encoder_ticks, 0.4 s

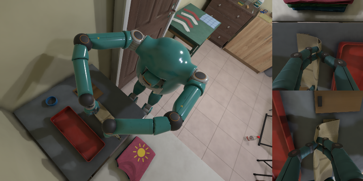R joints 111 58 -101 89 108 -71 -124, 520 -185 61, -10 1 -99, -99 12 10, 0, tips 0 -8 146, 12 3 148, -12 3 147. L joints 110 25 -89 58 -76 83 46, 556 -7 70, -10 2 -100, 98 -15 -10, 0, tips 0 7 145, 12 -5 147, -12 -5 147. Torso joints 436. Base. Camera 692 68 924, -49 -13 -86, -56 81 20
3315,2704,894,3063,3279,1243,639,0,0,-8,146,12,3,148,-12,3,147,3304,2329,1039,2710,1183,2995,2575,0,0,7,145,12,-5,147,-12,-5,147,436,0,0,2048

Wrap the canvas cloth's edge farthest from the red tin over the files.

3271,2667,879,3013,3270,1278,614,0,0,9,137,12,-11,140,-12,-10,140,3258,2273,1025,2614,1167,2967,2526,0,0,-10,137,12,8,141,-12,7,141,437,0,0,2048
